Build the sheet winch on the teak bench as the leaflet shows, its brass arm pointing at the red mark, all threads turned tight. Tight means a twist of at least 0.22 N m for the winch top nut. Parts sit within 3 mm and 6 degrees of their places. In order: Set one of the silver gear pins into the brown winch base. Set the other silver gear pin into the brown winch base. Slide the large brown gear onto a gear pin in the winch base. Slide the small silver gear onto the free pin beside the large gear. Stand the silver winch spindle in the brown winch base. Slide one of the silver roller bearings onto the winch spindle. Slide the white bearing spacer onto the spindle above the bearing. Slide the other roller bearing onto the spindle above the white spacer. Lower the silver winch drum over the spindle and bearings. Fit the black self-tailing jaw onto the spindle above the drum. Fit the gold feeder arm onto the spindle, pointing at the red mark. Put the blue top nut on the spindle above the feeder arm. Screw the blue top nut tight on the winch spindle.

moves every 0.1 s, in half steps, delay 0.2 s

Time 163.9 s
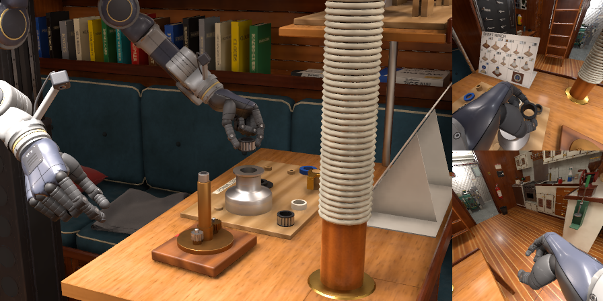C517 R453587468571571505506501400020t515523624i515571625m506543574r490541566l479539559e340546516 L509595581509580441401500485019t515476624i515429625m507455562r490457556l478458551e482580680

L452484405498542500500e532470442
L454488407498540500500e526468442
L459492418498536500500e521470447
L468496434498532500500
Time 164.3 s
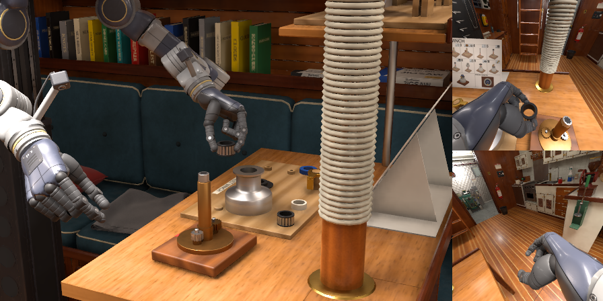C517 R453587468571571505506501400020t515523624i515571625m506543574r490541566l479539560e340546516 L497592559490580441401500517019t515476624i515429625m507455562r490457556l478458551e489573667

L477502453500524500500
L484504469500518500500
L491508481498514500500
L495510490498508500500
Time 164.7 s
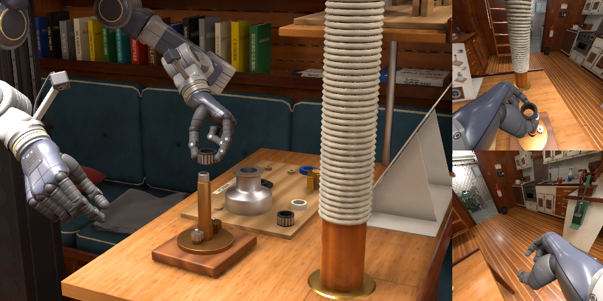C517 R453587468571571505506501400020t515523624i515571625m506543574r490541566l479539560e340546516 L490591545477580445408500538019t515476624i515429625m507455562r490457556l478458551e491569659

L496508498500504500500
hold
hold
L500500504498500500500
